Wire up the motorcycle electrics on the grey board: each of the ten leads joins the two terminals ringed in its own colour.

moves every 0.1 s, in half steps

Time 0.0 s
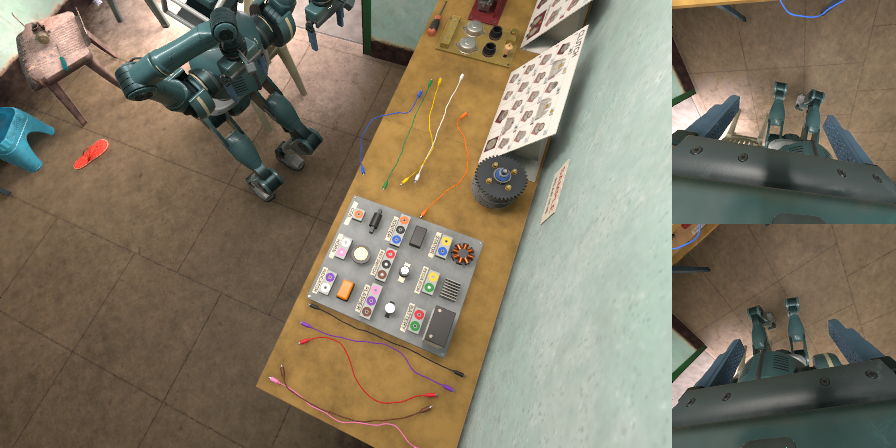C568 R414726447500600500435500424110e346698433 L472730494500600500435500424110e460699565

hold
R500496500 L500496500
R500482500e500482500 L500482500e500482500
R500466500e500464500 L500466500e500464500
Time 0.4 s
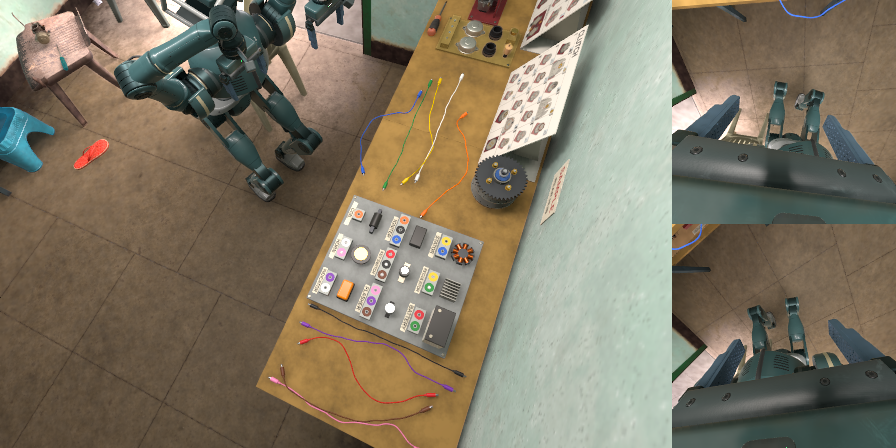C568 R414723447500600500435500424110e346697433 L472727494500600500435500424110e460698565

R500454500e500456500 L500454500e500456500
R500446500e504456502 L500448500e498456497
R500450500e502458503 L500450500e498458497
R500462500e500460500 L500460500e500460500
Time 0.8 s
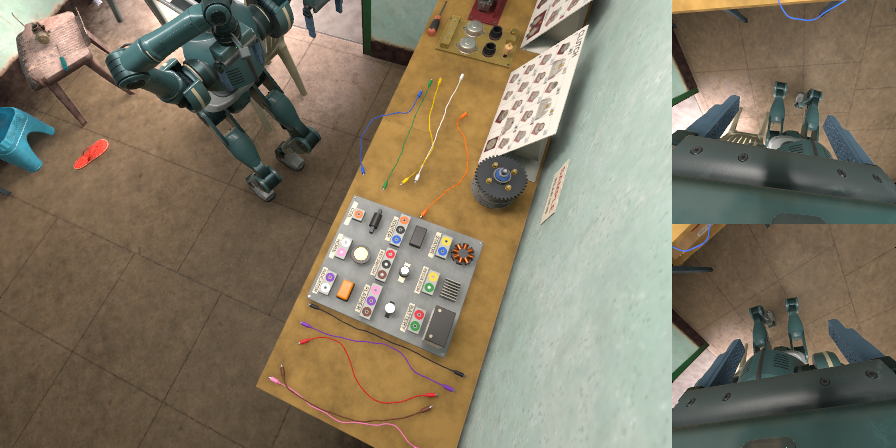C568 R414714447500600500435500424110e346687434 L472718494500600500435500424110e459688564

R500464500e499460498 L500462500e501460502
R500460500e499458498 L500462500e501460502
R500466500e498460497 L500466500e502460503
R500482500e498470497 L500482500e502470503
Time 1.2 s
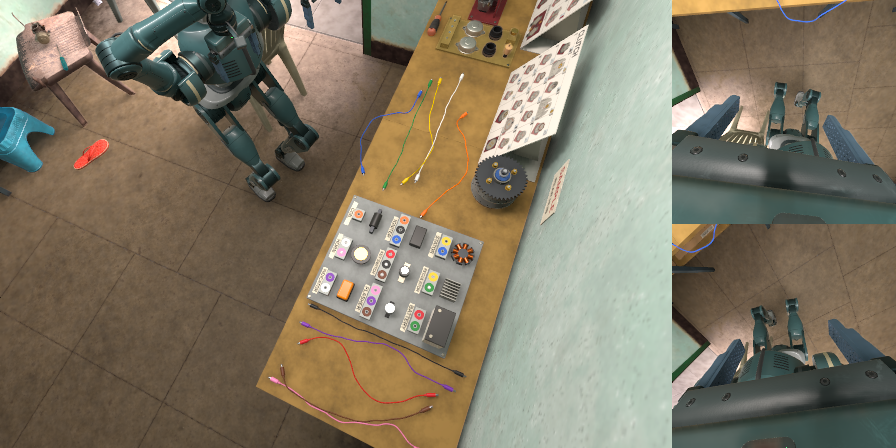C568 R414705447500600500435500424110e346678433 L472709494500600500435500424110e459679564

hold
hold
hold
hold
hold
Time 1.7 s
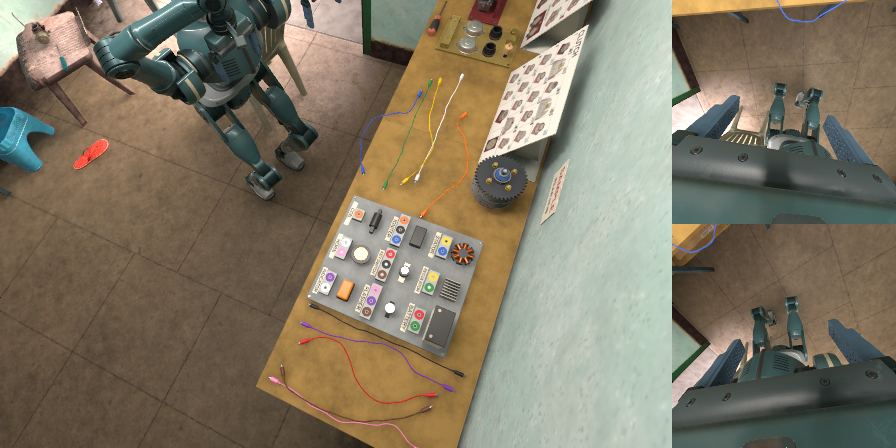C568 R414705447500600500435500424110e346677433 L472709494500600500435500424110e460678565

B501499500
B502497501
B505495502
B507492503
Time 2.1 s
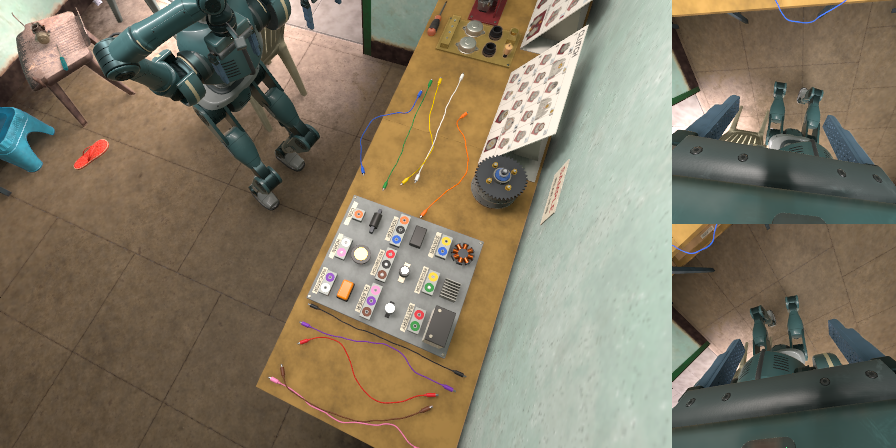C568 R414705446500600500435500424110e346677431 L472709493500600500436500423110e460678564

B510489504
B512486505
B515483506
B517481507
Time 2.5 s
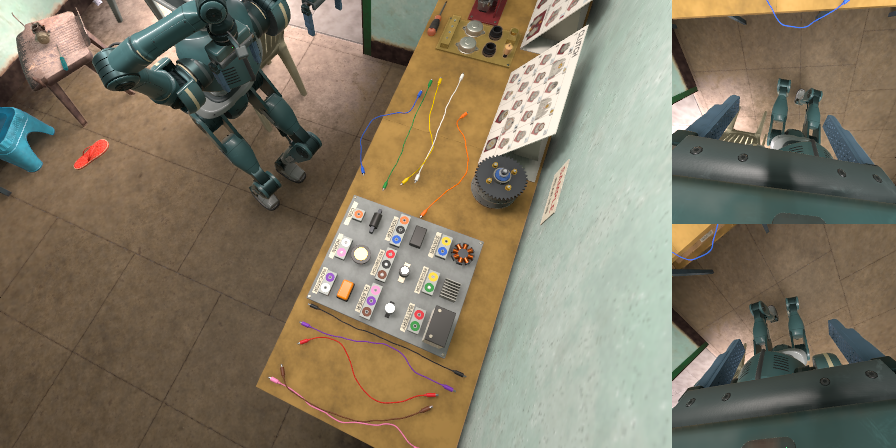C568 R416705437500600500437500423110e347677423 L473709486500600500437500422110e459678557

B519479508
B521476508
B523474509
B524472510
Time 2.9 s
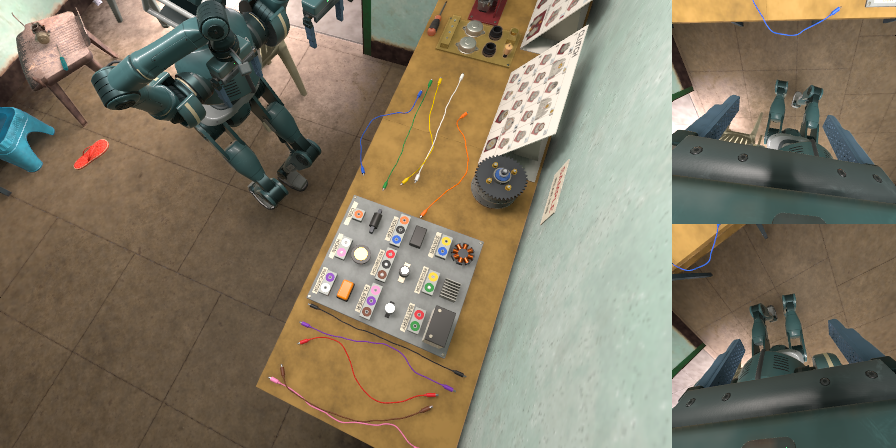C568 R418705424500600500439500421110e350677409 L474709474500600500439500421110e459678546

B526470511
B528469511
B530467512
B531466513
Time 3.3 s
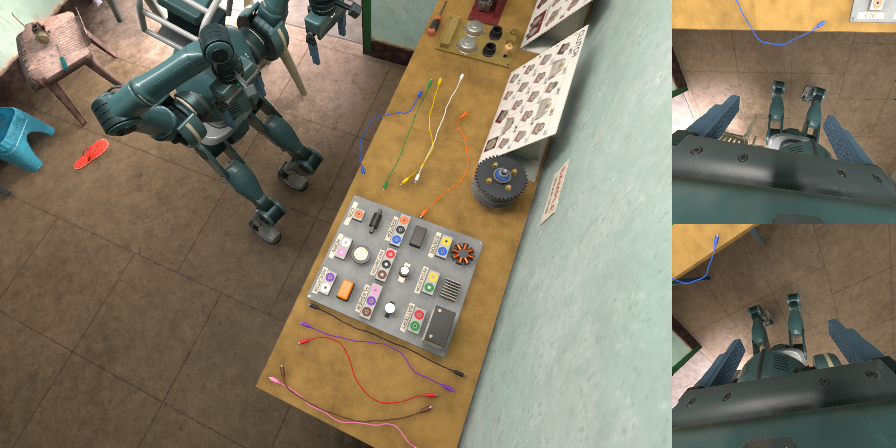C568 R422705407500600500442500419110e355677390 L476709459500600500442500419110e458678531

B532464513
B532463513
B533462513
B535462514
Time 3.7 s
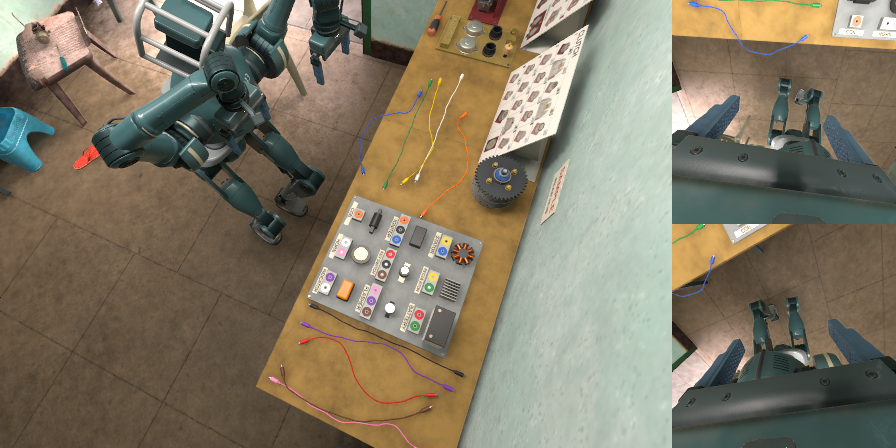C568 R427705388500600500445500417110e360677368 L479709442500600500445500416110e458678513

B535461514
B535461514
B535461514
B535461515
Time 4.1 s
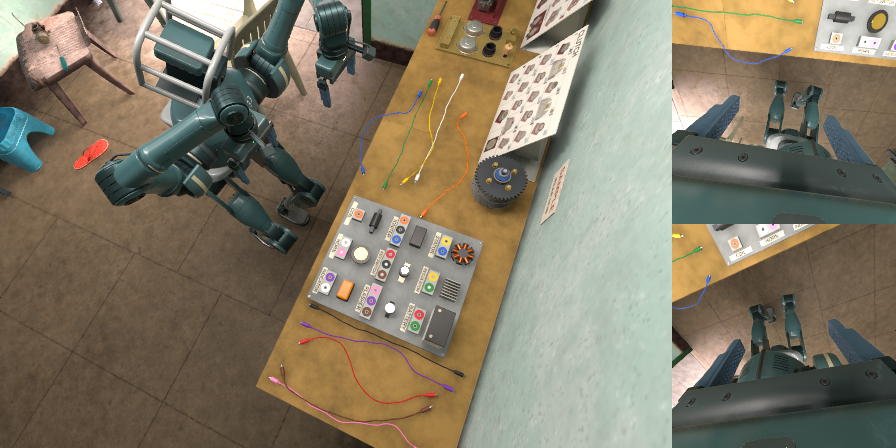C568 R433705370500600500448500415110e368677345 L483709426500600500448500414110e460678493

B535461515
B535461514
B534462513
B533463513
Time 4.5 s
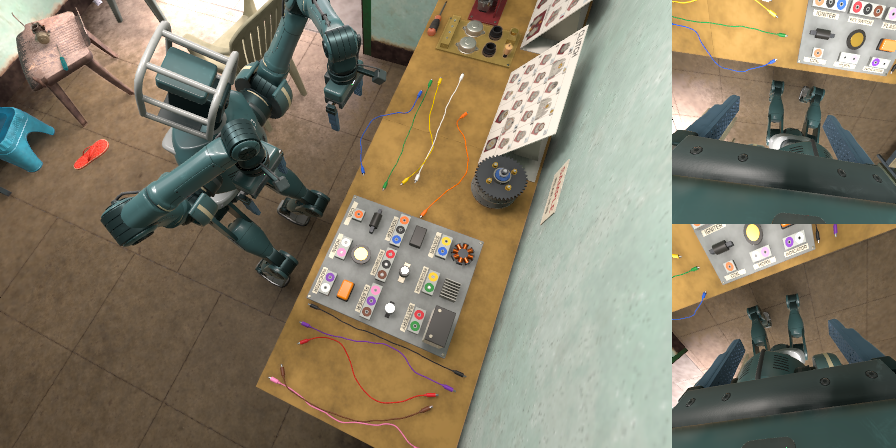C568 R441705348500600500452500412110e376677323 L488709406500600500453500412110e461678475

B532464513
B531465513
B530467512
B529468511
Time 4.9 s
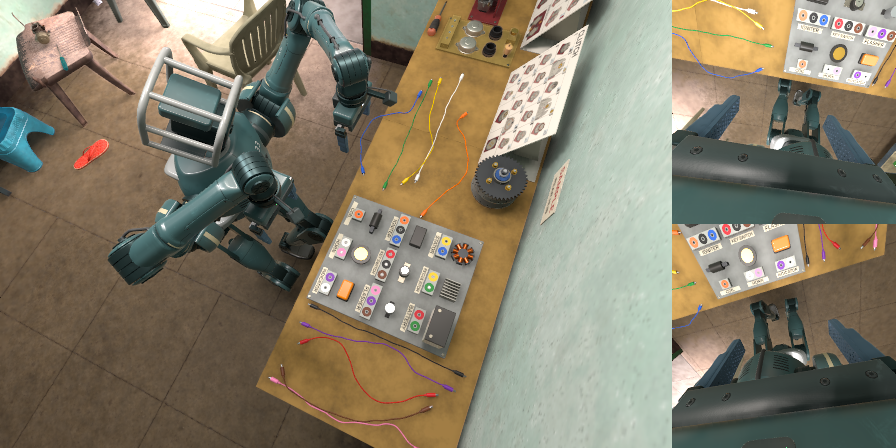C568 R448705332500600500455500411110e385677302 L493709392500600500456500410110e464678458

B527470511
B525472511
B523473510
B521475508
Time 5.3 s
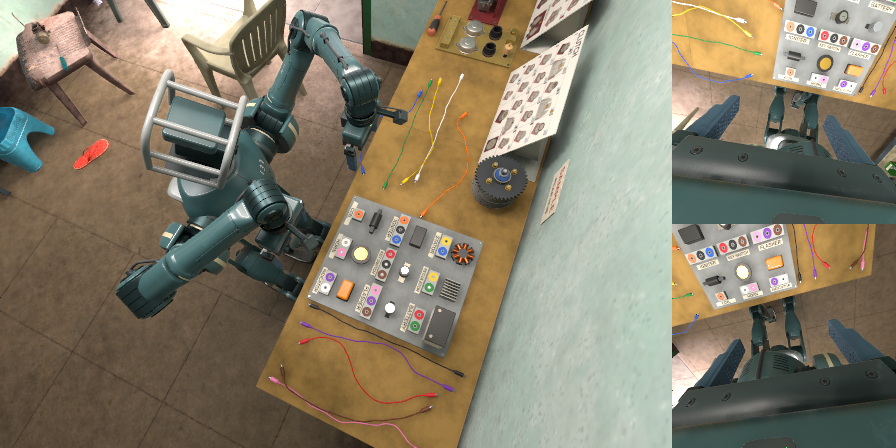C568 R455705317500600500458500409110e392677286 L498709378500600500459500409110e466678444

B519478507
B517481507
B515483507
B513485506
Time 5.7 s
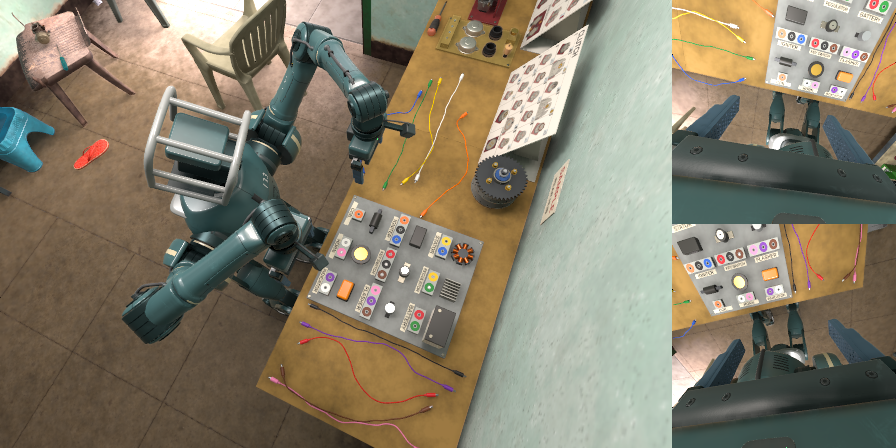C568 R459705308500600500460500408110e397677275 L501709370500600500461500408110e468678434

B511488504
B508491503
B506494502
B503497501
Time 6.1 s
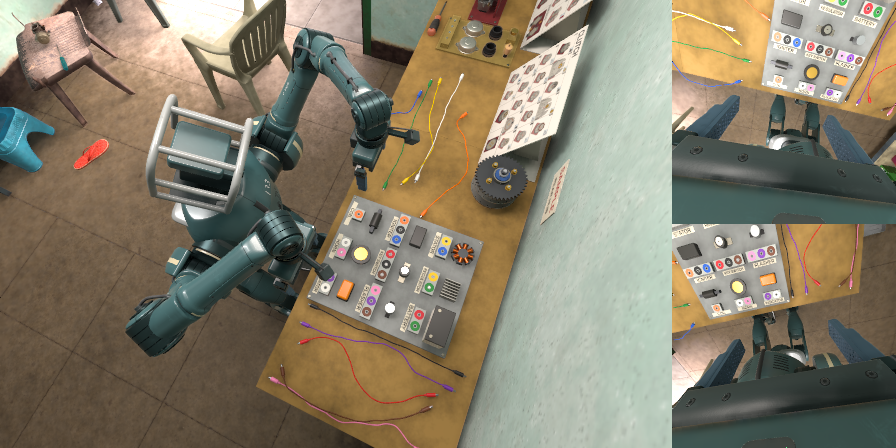C568 R461705304500600500461500408110e400677270 L502709366500600500461500408110e469678430

hold
hold
hold
hold
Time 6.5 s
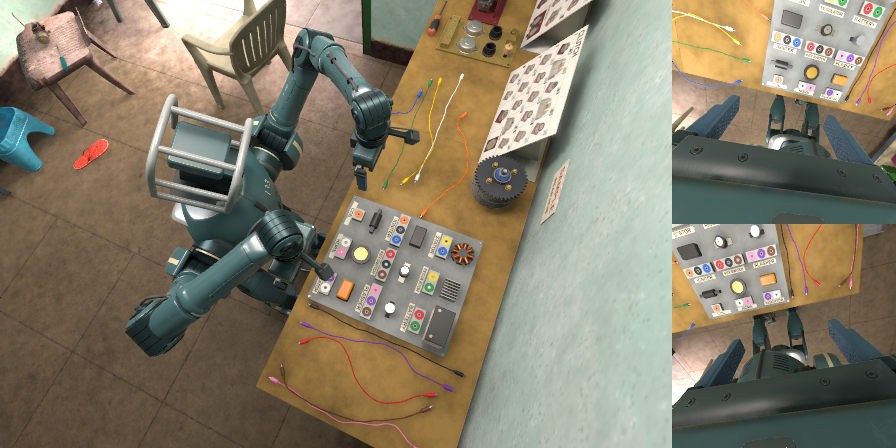C568 R461705304500600500461500408110e400677269 L502709366500600500461500408110e469678429

R501502504503502500500
R501504512508504501500
R501508519511506502500
R501510526514508502500
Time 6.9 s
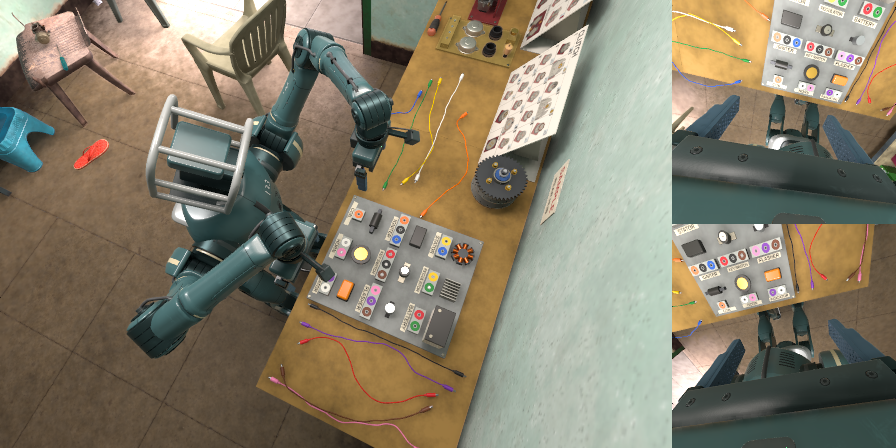C568 R462706307499600506458505409110e401677269 L502709366500600500461500408110e469678429

R500510534518512505500
R500508542523516508500
R497508548527518510500
R496506554531520513500
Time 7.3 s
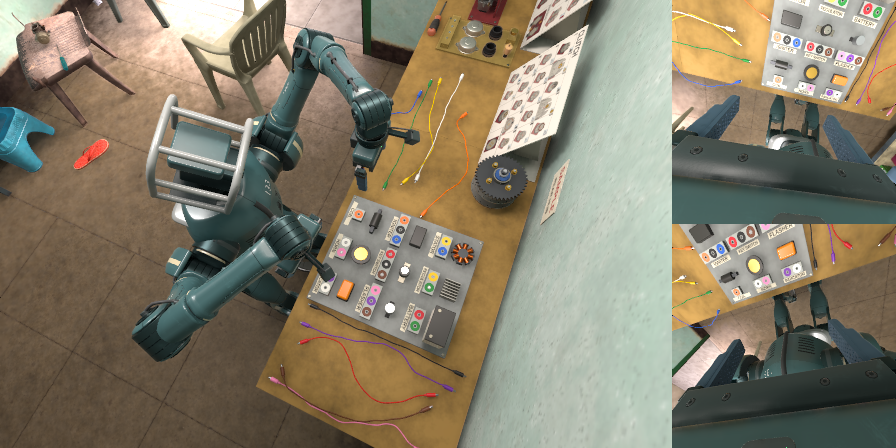C568 R461708315495598521448516416110e403678267 L502709366500600500461500408110e469678429

R494502561533524516500
R492498565537528521500e516516481
R489492569540530528500e518520477
R489482569541532535500e516518481
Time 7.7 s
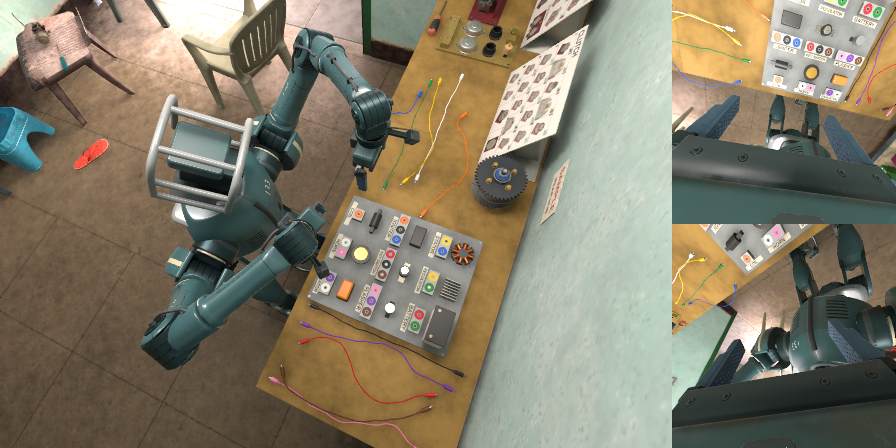C568 R459707331486584552427526437110e406681264 L502709366500600500461500408110e469678429

R488472570543536541500e515518482
R487464568544538549500e515522480
R489454564544538559500e518524480
R494444558543538568500e519524479
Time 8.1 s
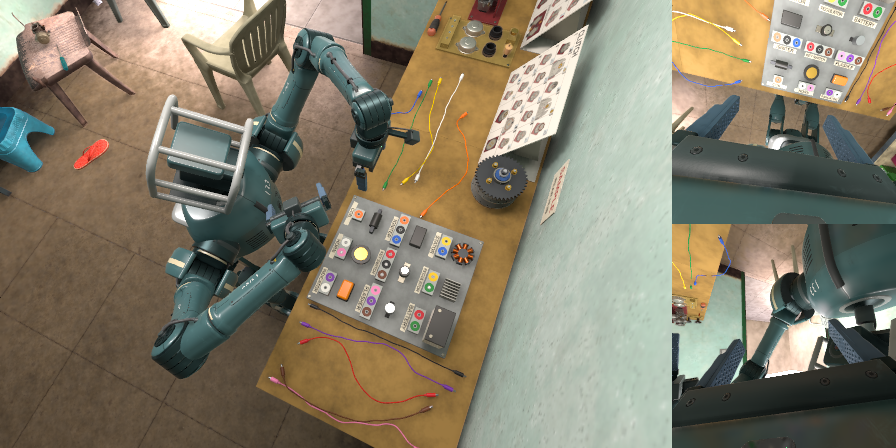C568 R457699345477555580406507468110e409686260 L502709366500600500461500408110e469678429

R500436552544536577500
R507428541543534585500
R515424528542530595500
R524422517542526605500e517534476
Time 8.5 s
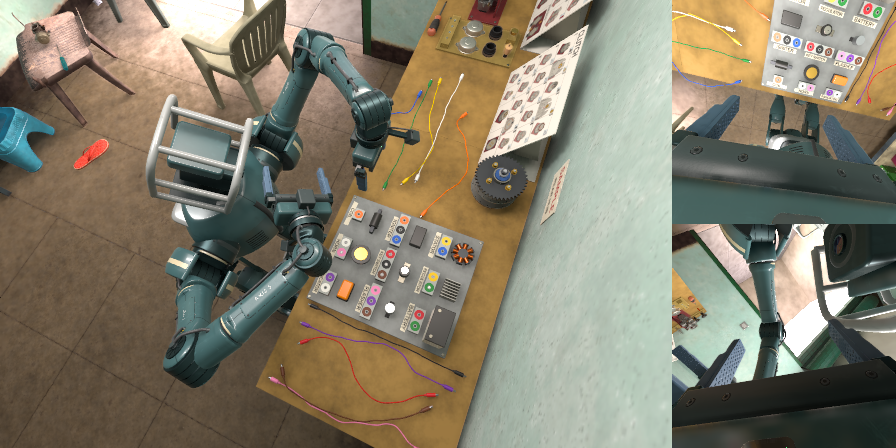C568 R459683353477511597414452485110e413691256 L502709366500600500461500408110e469678429

R537424504539520612500e519538475
R550430492540514619500
R561442482540506623500
R571456472542500629500
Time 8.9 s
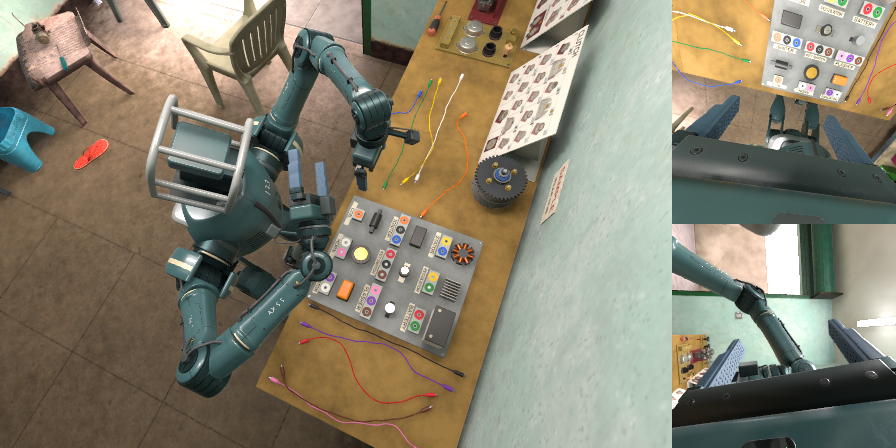C568 R471669351496468595482407468110e416698251 L502709366500600500461500408110e469678429

R581472465543494631500e513540476
R586490459544488633500e513542476
R591508456545484634500e509542479
R590526454547484633500e505540479
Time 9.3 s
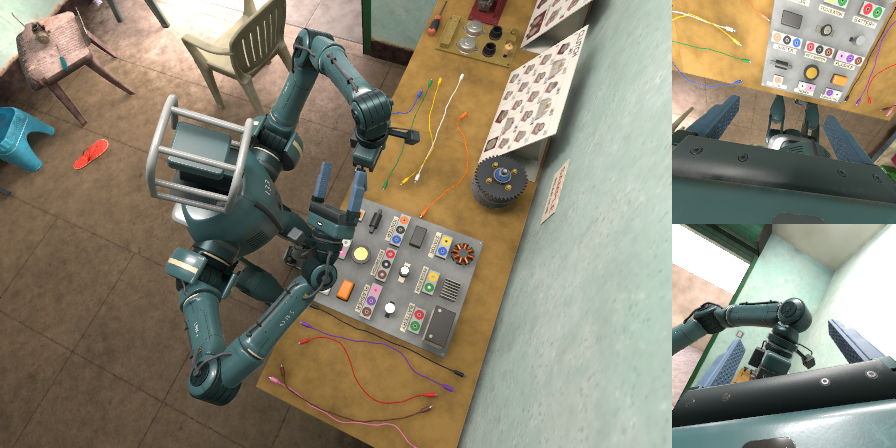C568 R490668342532452582566450445110e419706247 L502709366500600500461500408110e469678429

R586540449549484632500e502540479
R577548446550486626500e499540478
R566550441546492617500e495538479
R552546439537498601500e492534481
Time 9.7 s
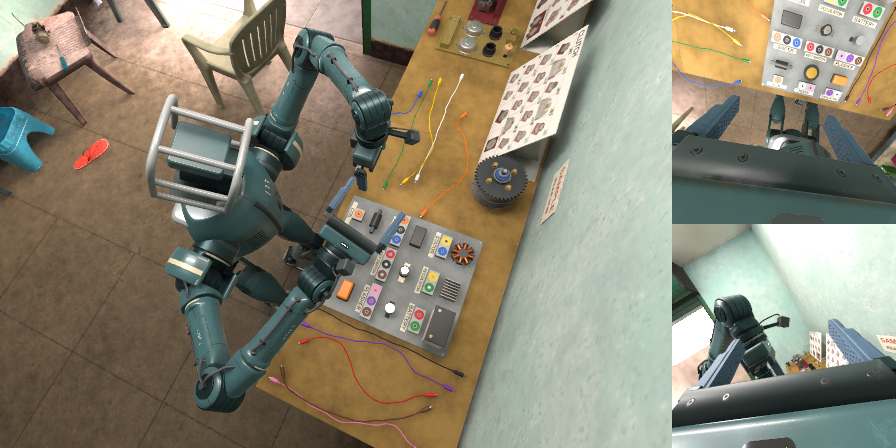C568 R505678330563469571576541450110e419715242 L502709366500600500461500408110e469678429

R539538434531504586500e489530484
R528534429527508576500e487526485
R519532423523510567500e485522486
R508534421520512564500e485522486
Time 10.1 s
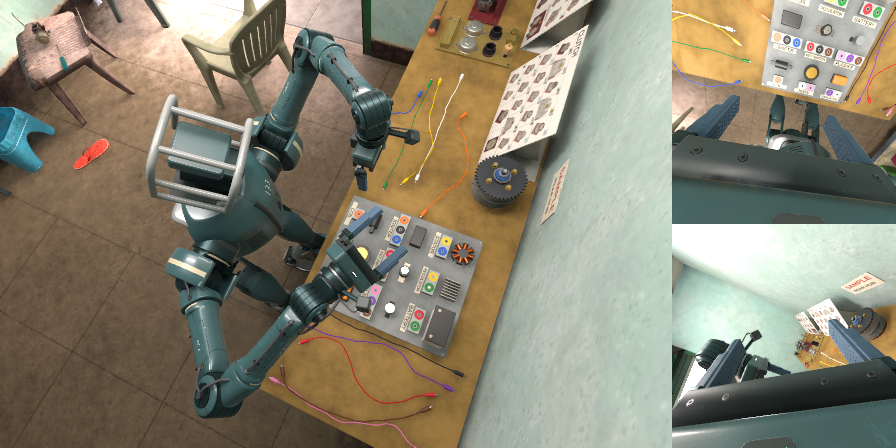C568 R511685316576492564543580458110e416721239 L502709366500600500461500408110e469678429

R500540424518512561500e486522488
R493552431515510560500e488520489
R486568442512508562500e489518491
R478584454508506563500e493516493
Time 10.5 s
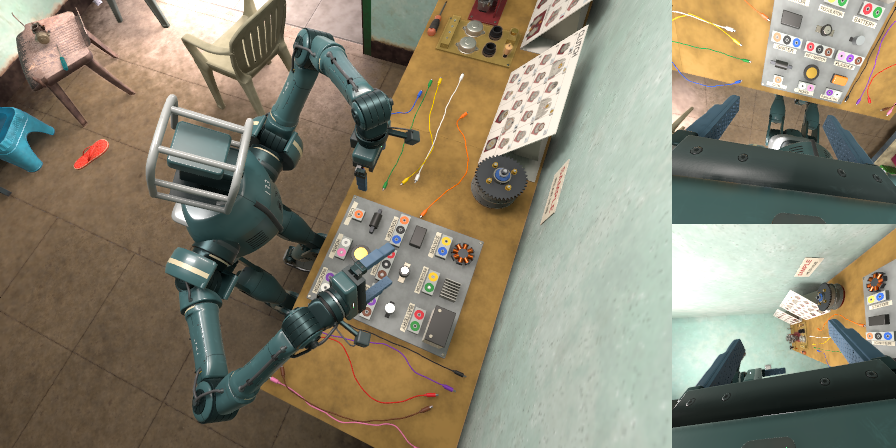C568 R509698300577525559493595468110e413726236 L502709366500600500461500408110e469678429

R473600468504504565500e497518495
R463614482500498566500
R453626496497492568500
R440634505492486569500
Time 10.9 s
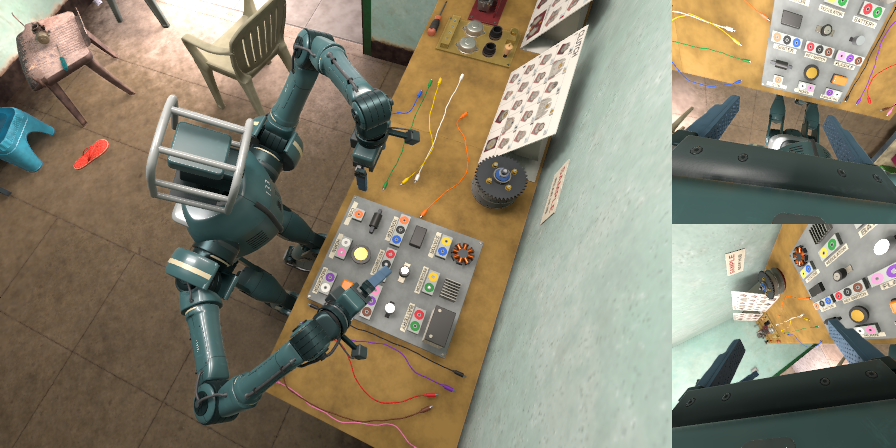C568 R501720297558555560454583469110e413729235 L502709366500600500461500408110e469678429

R430638512489480569500
R418632516489476569500e511514502
R411620516490472566500e512506504
R407604514490470563500e512508504
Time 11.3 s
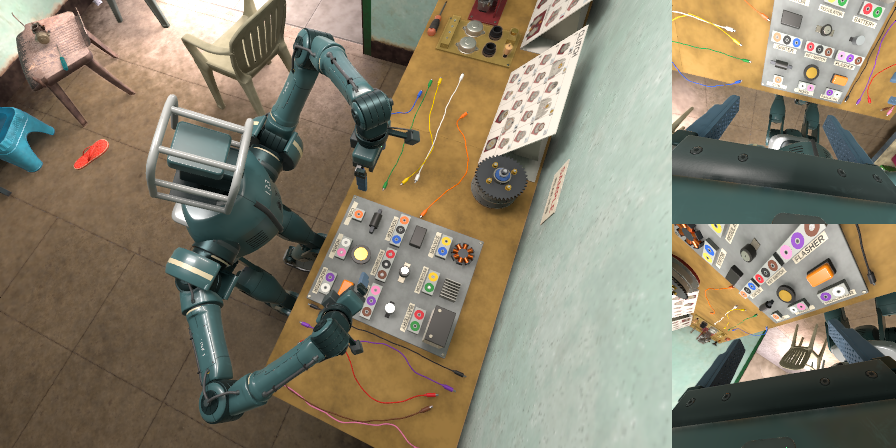C568 R482751301507579561425544451110e415733235 L502709366500600500461500408110e469678429

R408588511491472557500e512510504
R416568505494474551500e512512504
R422552501497476544500e510510503
R433538498498478538500e510510503
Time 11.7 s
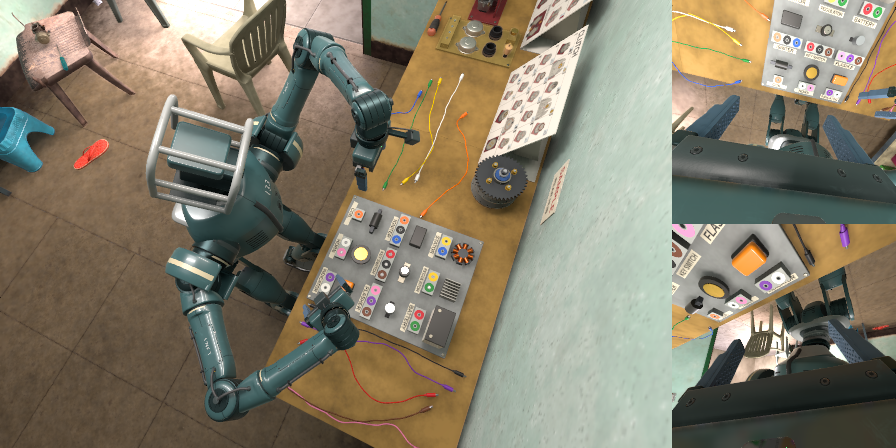C568 R464765302467576555425515435110e417735236 L502709366500600500462500408110e469678429

R444526497497482531500e510510503
R456518497498486526500e507504503
R466514497499490520500
R477506499499492513500
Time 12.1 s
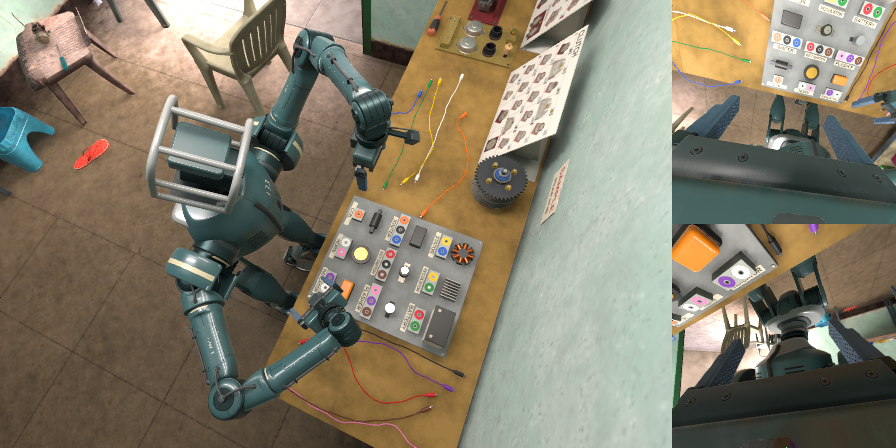C568 R455769301448569551431501428110e418737236 L502709366500600500461500408110e469678429

R490504500500496507500
R497502500
hold
hold
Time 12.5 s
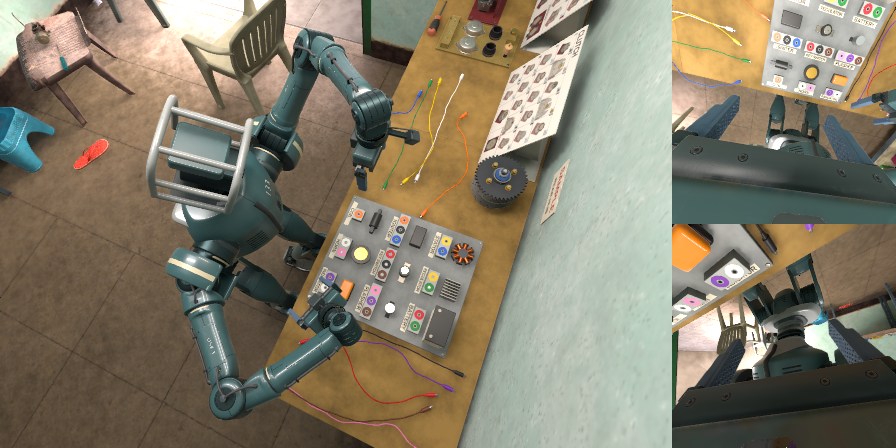C568 R454769301446568550432500427110e419737237 L502709366500600500461500408110e469678429

R502516499499494498460 L503512505499492506460e516510508
R503536498499486498460 L508528511498484514460e534524517
R508560497499480498460 L517548520496480522460e548542530
R508580497499476498460 L521562527496476525460e556556539
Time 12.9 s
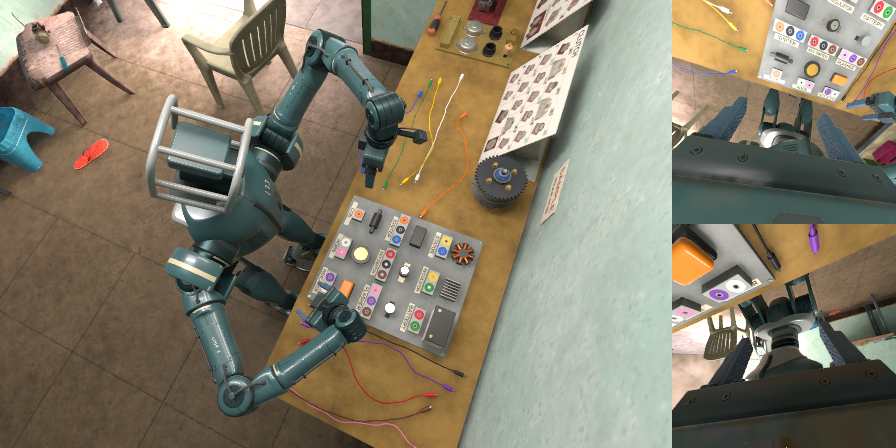C568 R455779300442569543440500420083e422740238 L504717369488599498473495404088e476683433

R505590497499474498460 L526574533496472525460e552564546
R500588497498474497460 L526582538496472525460e538560547
R496566501498478497460 L526584538496474525460e527554545
R490542502499482498467 L528586536494472526462
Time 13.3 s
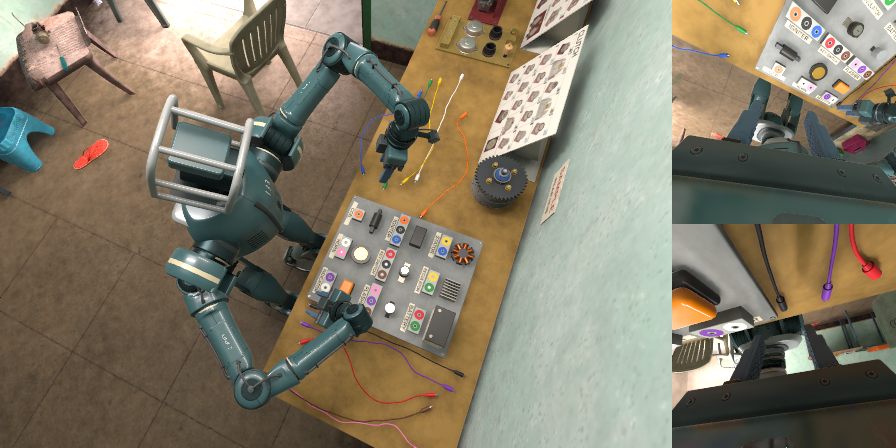C568 R455795300436570531456500410047e428747241 L510735377471595490495488401052e485696443

R492518503 L528586536494472526500e525564543
L529586538496474525500e523566540
L529584538496474525500e521570537
L529584538496472525500e516570533
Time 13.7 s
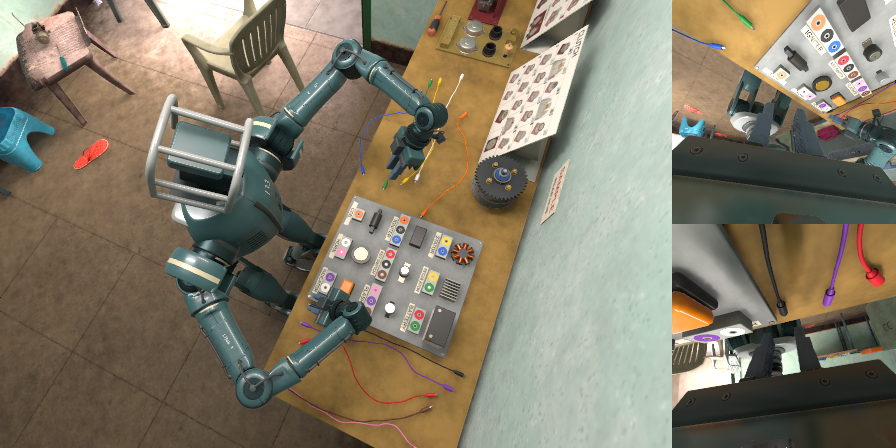C568 R454797301436570530458500409027e428748242 L516754385456587479519486403027e490710452

L529586538496472525500e511564529
L528586536496474525500e510564525
L529586538496472525500e508562521
L529586538496472525500e508558514
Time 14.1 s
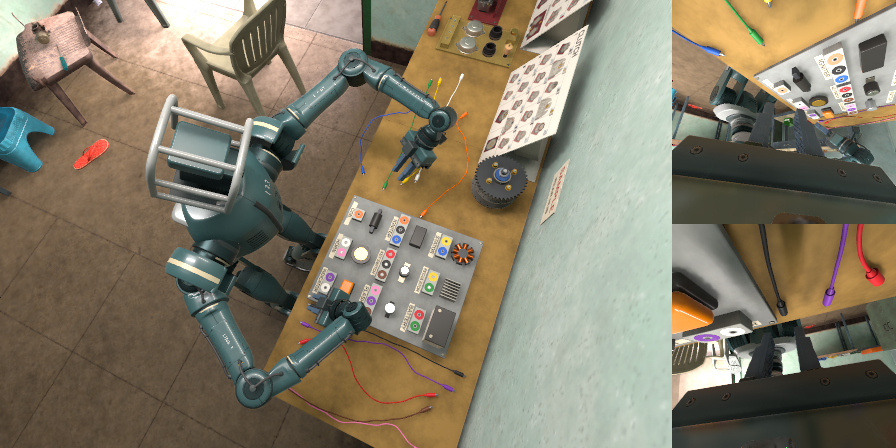C568 R454797301436570530458500409027e428748242 L521770392447578467538488408027e492724457

L529586538496472525500e507556510
L529584538496474525500
L527578535496474525500
L522570531494474523500e507552500
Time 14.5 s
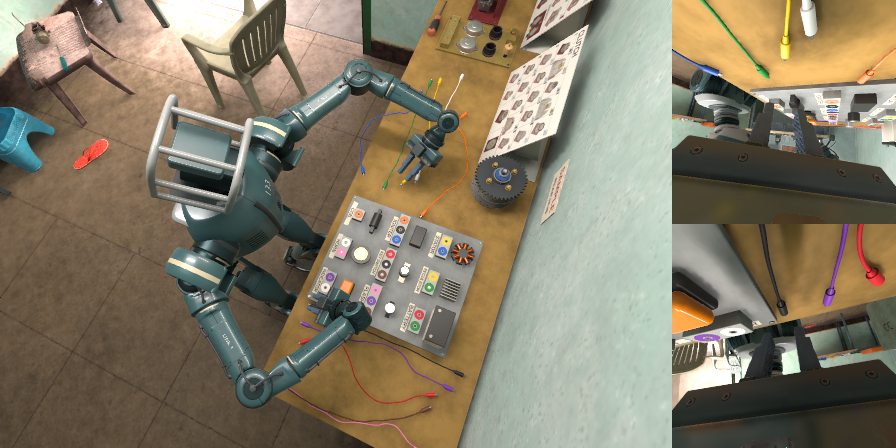C568 R454797301436570530458500409027e428748242 L528790402440564452560495420027e494735458

L517552525497476520500e504542499
L511534519497482517500e502528499
L505516507499490508500
hold
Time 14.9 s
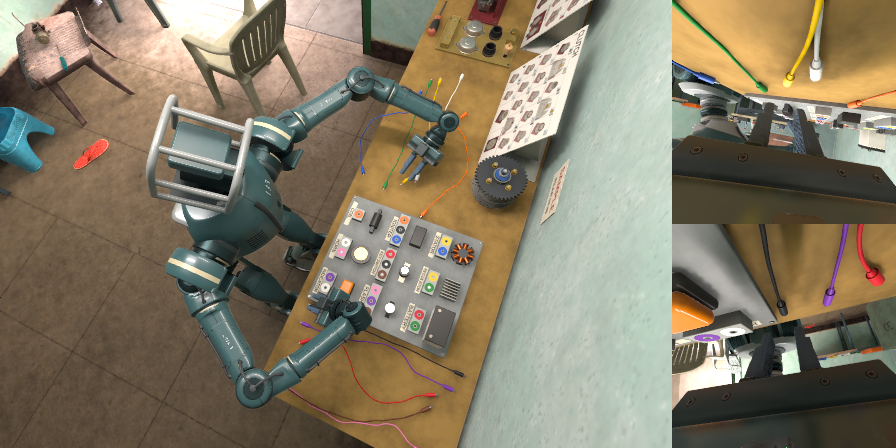C568 R454797301436570530458500409027e428748242 L530797405441557444569500427027e494742458

L500500500
hold
R500502497500500497500
R506508488498500494500
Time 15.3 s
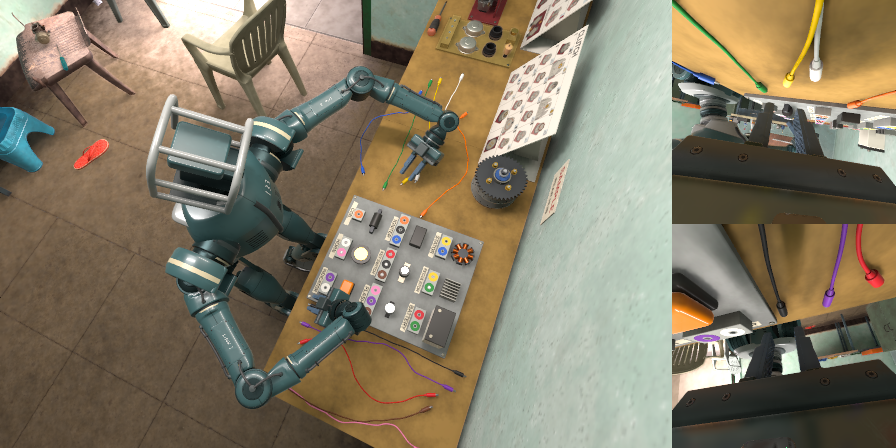C568 R454797300437571530458500409027e428748242 L530797405441558444569500427027e494742458

R513516476496500491500
R513526476494500487500
R509530481494500487500
R505528489
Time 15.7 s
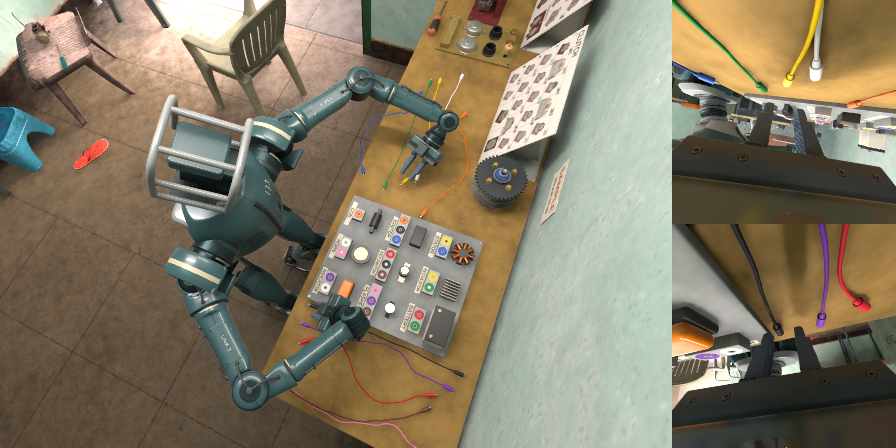C568 R456802296443577527458500409027e426749240 L530797405441558444569500427027e494742458

R502522496
R500518500
R498512501
R500506500
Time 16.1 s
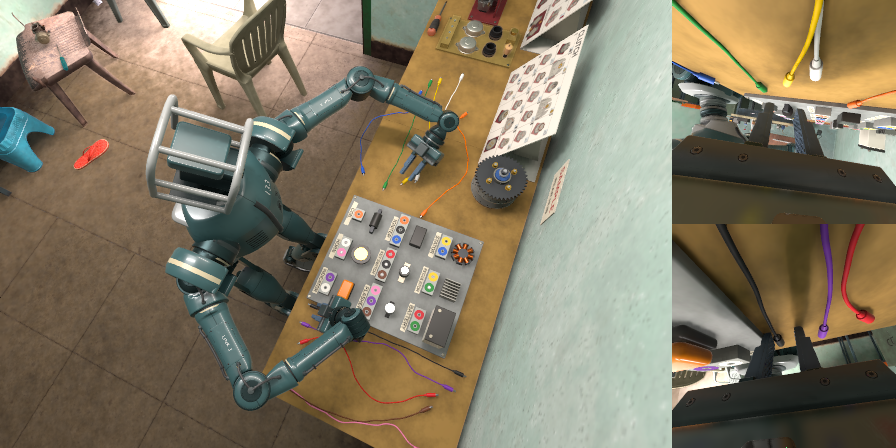C568 R456806295443577527458500409027e426750241 L530796405441558444569500427027e494742458

R501502502
hold
R501500502500500500473
hold
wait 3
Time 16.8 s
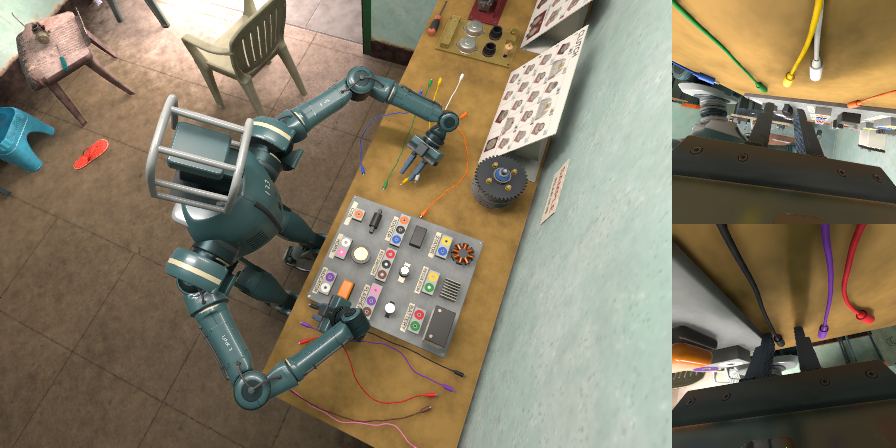C568 R456806295442577526458500409024e426750241 L530796405441558444569500427027e494742458

R500502500
R499502498
hold
hold
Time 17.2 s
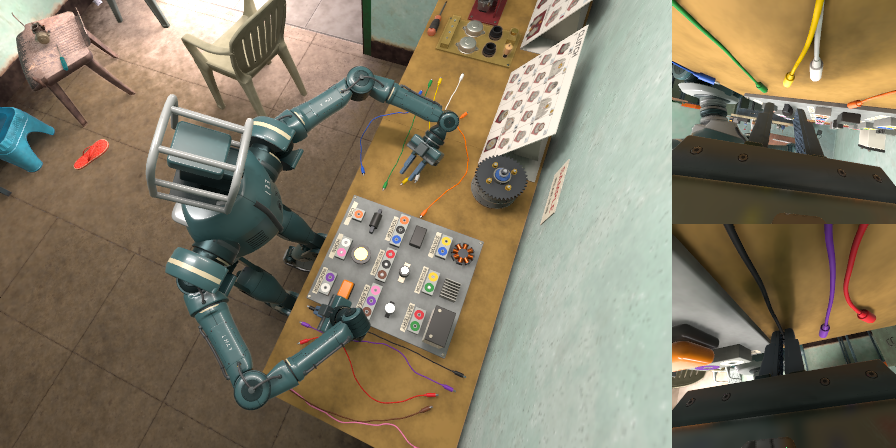C568 R457806296442577527458500409004e426750241 L530797405441558444569500427027e494742458

R497500492
R494498487499500498500
R492498486
R495498489500500500523
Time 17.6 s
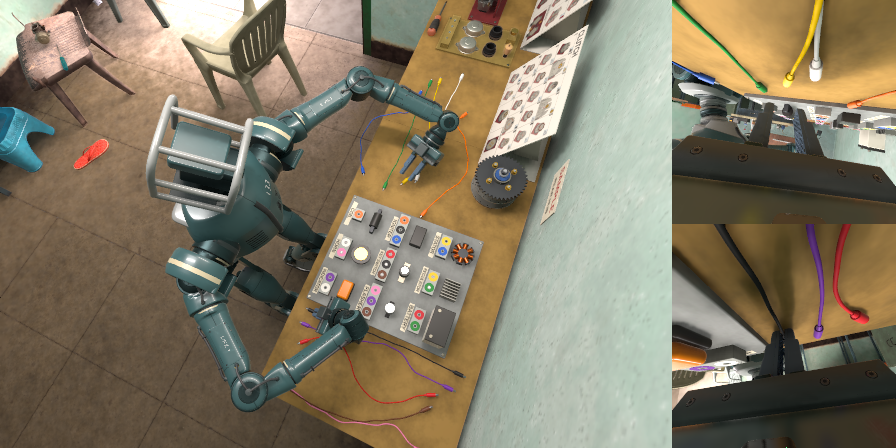C568 R455805294443578526458500409004e424750240 L530797405441558444569500427027e494742458

hold
R499500498
hold
R500500500
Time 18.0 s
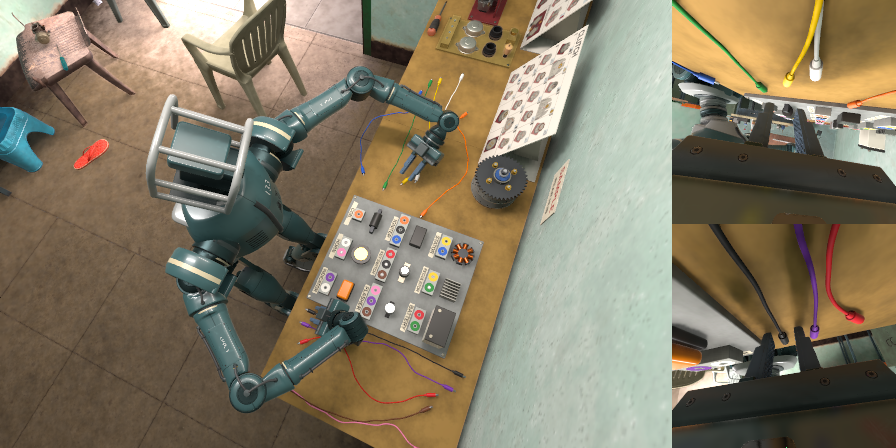C568 R455805293443578527458500409027e424750239 L530796405441558444569500427027e494742458

hold
R500498500
R492488503
R487476506
R484476511e495484496
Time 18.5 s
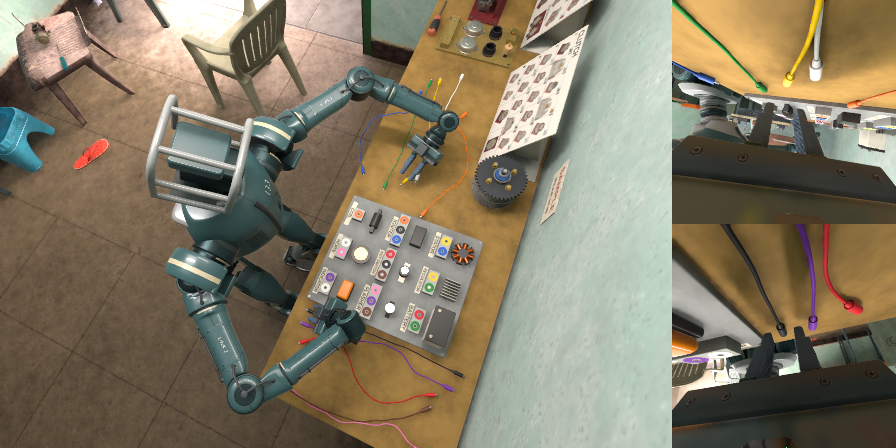C568 R453802294443578527458500409027e423749239 L530796405441558444569500427027e494742458

R485484513
R491492509
hold
hold
hold
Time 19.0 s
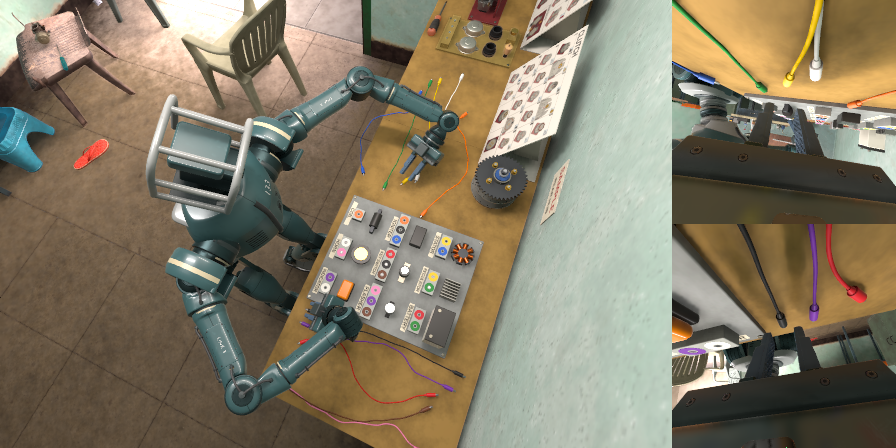C568 R452800295443578527458500409027e422747238 L530797405441558444569500427027e494742458

R500508500505506507500
R500514500508512514500
R502518499509514516500
R503518500508514514500
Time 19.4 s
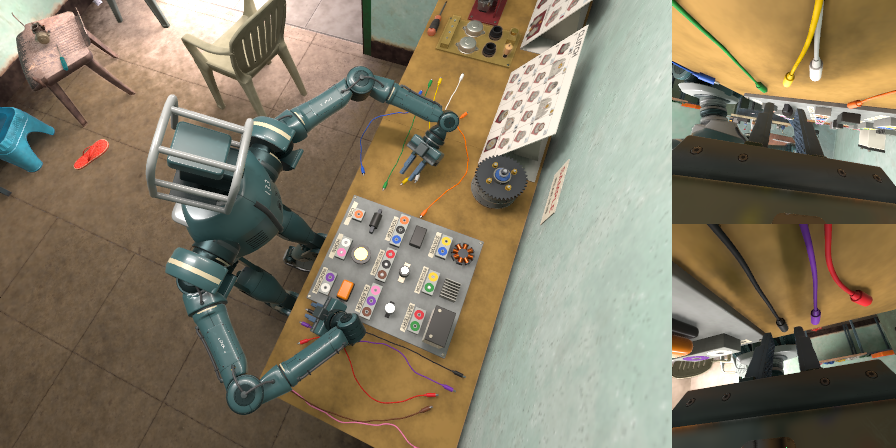C568 R452802295440573533453500412027e422750238 L530797405441558444569500427027e494742458

R500518500504510509500
R500518500
R500512500
hold
